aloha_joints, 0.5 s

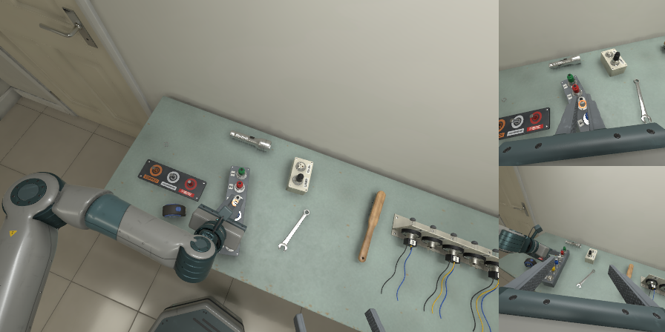R joints 63 39 -34 144 -121 90 51, 548 -100 1169, 68 54 -50, 57 -81 -10, 128. L joints 78 42 -86 123 -142 90 88, 663 198 950, 66 9 -74, 13 -99 0, 19. Torso joints 697. Base. Camera 537 110 1656, 32 15 -93, 55 -83 5
[1.359, 0.735, -1.509, 2.154, -2.484, 1.570, 1.539, 0.15, 1.103, 0.686, -0.596, 2.515, -2.113, 1.570, 0.887, 1.00, 0.697, 0.000, 0.000, 0.000]

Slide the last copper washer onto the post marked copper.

[1.300, 1.060, -1.528, 2.193, -2.522, 1.337, 1.431, 0.13, 1.105, 0.685, -0.597, 2.513, -2.112, 1.572, 0.887, 1.00, 0.697, 0.000, 0.000, 0.000]
